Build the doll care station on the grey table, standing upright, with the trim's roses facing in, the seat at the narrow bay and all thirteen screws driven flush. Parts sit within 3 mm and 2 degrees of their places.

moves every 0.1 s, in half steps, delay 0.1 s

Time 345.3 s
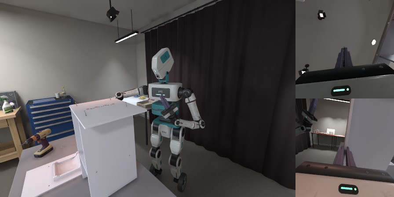C512 R427612487563499423423500437009e417566588 L521543474455413479417549474002e615625521

R497504497500502500510
R498504499500502500504
hold
hold
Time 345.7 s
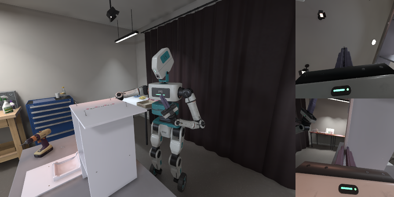C512 R427612487563499422422500437009e417566588 L521543474455413479417549474002e615625521

R499502502500500500500
R499500502
hold
hold
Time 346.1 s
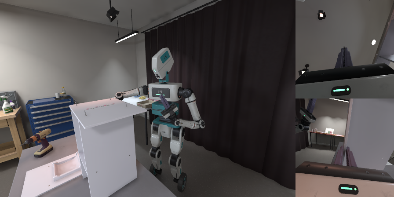C512 R427612487563499422422500437013e417566588 L521543474455413479417549474002e615625521

hold
hold
hold
hold
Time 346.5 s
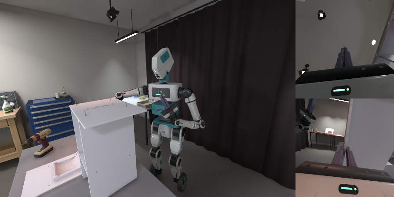C512 R427612487563499422422500437013e417566588 L521543474455413479417549474002e615625521

hold
hold
hold
hold
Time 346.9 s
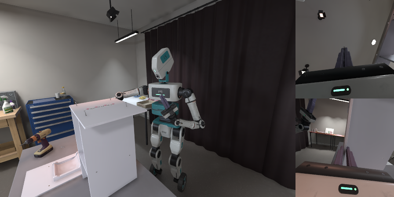C512 R427612487563499422422500437013e417566588 L521543474455413479417549474002e615625521

hold
hold
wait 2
R500500500500500500487
hold
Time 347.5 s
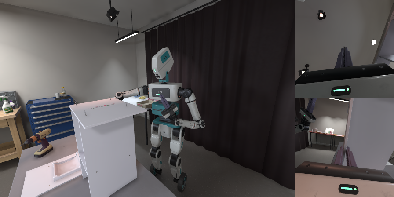C512 R427612487563499422422500437013e417566588 L521543474455413479417549474002e615625521

hold
hold
hold
R499500502
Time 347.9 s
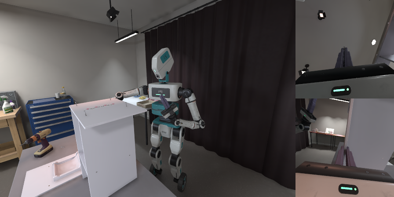C512 R427612487563499422422500437009e417566588 L521543474455413479417549474002e615625521

R496500505501502498500
R499500507
R502500507503500497500
R505500509504500495500
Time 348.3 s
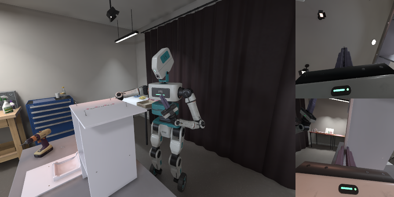C512 R427612487562499422422500438009e417566589 L521543474455413479417549474002e615625521

R508500509
R506500508504498495500
hold
R502500501501498498500
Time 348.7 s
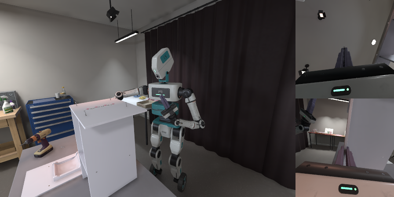C512 R428612488561499421421502439009e416565591 L521543474455413479417549474002e615625521

R497500497500498500500
R495500496499498502500
R492500494
R491500492497502503500
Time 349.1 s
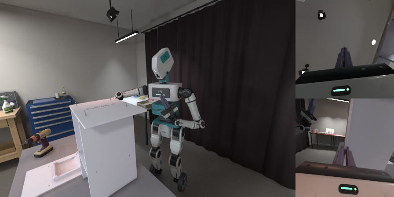C512 R427612488563499422422502437009e417566589 L521543474455413479417549474002e615625521

R491500492
hold
hold
R497500497
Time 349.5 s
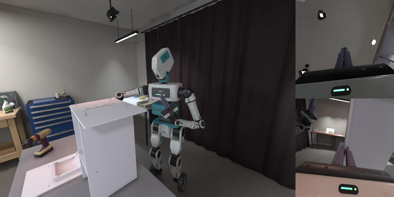C512 R426612487563499423423500437009e417566588 L521543474455413479417549474002e615625521

R498500499500502500510
R498500499500502500504
hold
hold
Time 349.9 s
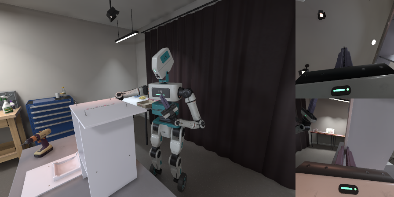C512 R426612487563499423423500437009e417566588 L521543474455413479417549474002e615625521

hold
hold
hold
hold
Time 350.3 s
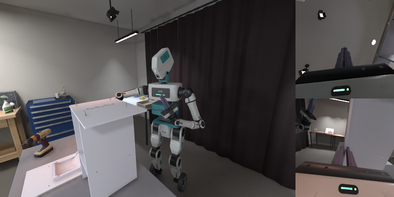C512 R426612487563499422422500437013e417566588 L521543474455413479417549474002e615625521

hold
hold
hold
hold
